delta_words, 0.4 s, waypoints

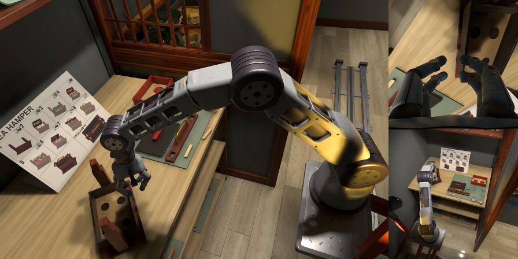R -274 740 461, -8 100 -2, -89 -9 -45, 24, tips 19 -20 146, 18 20 147, -18 20 147, -18 -20 146. Base. Camera 856, -7 72 69, 100 10 0

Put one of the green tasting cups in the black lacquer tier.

R right 0 tipaway 0 open 1t500500500i500500500m500501499r500500500 B499510500
